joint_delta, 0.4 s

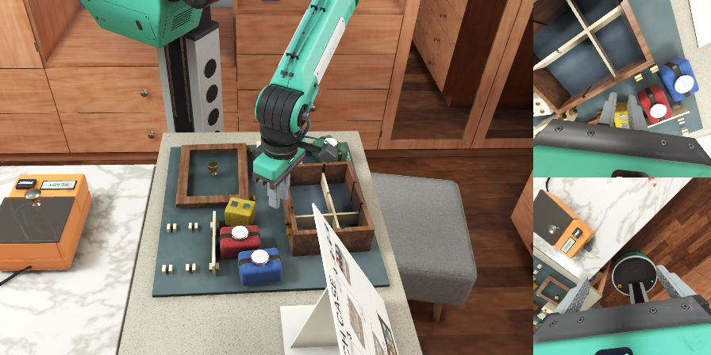R joints 114 8 -91 78 -67 97 -109, 575 59 347, 0 0 -100, 0 -100 0, 110. L joints 3 111 -30 96 111 -63 83, 412 678 106, 0 0 -100, 100 -2 0, 19. Torso joints 662. Base. Camera 1043 1043 796, -64 -40 -66, -54 84 1

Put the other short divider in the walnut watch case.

R499500500501500499500500 L412443664526426443340500 T501 B500500500
